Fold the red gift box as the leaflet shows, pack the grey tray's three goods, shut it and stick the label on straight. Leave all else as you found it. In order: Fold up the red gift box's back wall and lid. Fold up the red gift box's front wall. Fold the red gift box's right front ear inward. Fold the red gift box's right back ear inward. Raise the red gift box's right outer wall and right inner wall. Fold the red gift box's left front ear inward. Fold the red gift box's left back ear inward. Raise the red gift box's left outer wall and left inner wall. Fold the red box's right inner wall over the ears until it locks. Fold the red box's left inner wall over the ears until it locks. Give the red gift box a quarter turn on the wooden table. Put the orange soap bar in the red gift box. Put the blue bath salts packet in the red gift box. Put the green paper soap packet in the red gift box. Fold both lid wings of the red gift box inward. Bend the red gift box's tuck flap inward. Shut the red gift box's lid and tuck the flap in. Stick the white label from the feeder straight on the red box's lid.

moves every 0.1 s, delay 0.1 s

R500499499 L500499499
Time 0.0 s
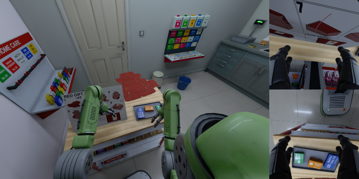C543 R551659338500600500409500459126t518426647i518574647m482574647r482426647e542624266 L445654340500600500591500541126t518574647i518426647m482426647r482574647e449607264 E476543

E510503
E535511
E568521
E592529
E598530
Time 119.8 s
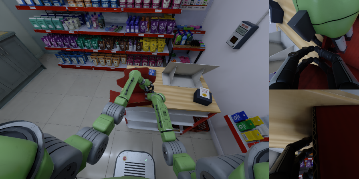C552 R536685378491574566401499487005t519494644i518515643m482516644r482494644e549639261 L537668385558580518424560477000t518506647i518494647m482492647r482504646e474616302 E505552

L500512500t500497498i500505498r500498499
L500512501
L500511501499500500500t500489494i500519490m500521490r500488493
Lt500480488i500532479m500534479r500476484
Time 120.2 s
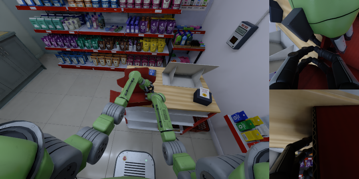C552 R536685379491574566401499487005t519494644i518515643m482515644r482494644e549639262 L537669385558580519424561477000t518505646i518493647m482489648r482500644e474617303 E505552

L501510500t500476485i500538473m500540473r500471479
hold
L501510500
L501513501499500501500t500477486r500473481
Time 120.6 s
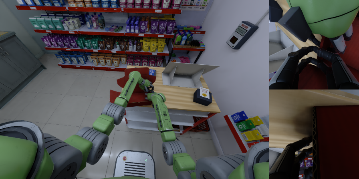C552 R536685379491574566401499487005t519494644i518515643m482515644r482494644e550639261 L537669385558580519424561477000t518503644i518494646m482489647r482497642e474617302 E505552

L501516501498500502500
L501519500t500477486m500541473r500473481
L501522500498501502500i500539473
L501525501498501502500
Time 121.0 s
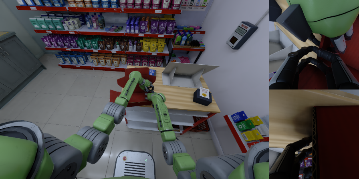C552 R536685379491574566401499487005t519494644i518515643m482515644r482494644e550639262 L537670386556580519423560476000t518501644i518493647m482489648r482496642e474617303 E505552

L501526501
hold
L501525499497501501500
hold
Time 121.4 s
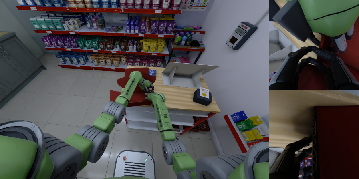C552 R537685380491574567401499487005t519494644i518515643m482515644r482494644e550639263 L537670387555581520422559477000t518500644i518492648m482488648r482495641e475616304 E505552

hold
R500514498t500513493i500485494m500485493r500519489 L501518499t500484490i500536477m500538477r500480486
R500513498t500520488i500475487m500475486r500529481 L501509499t500504498i500513491m500515490r500502498
R500511499502500499500i500474487m500474486 L501497499t500525503i500483499m500487498r500530505
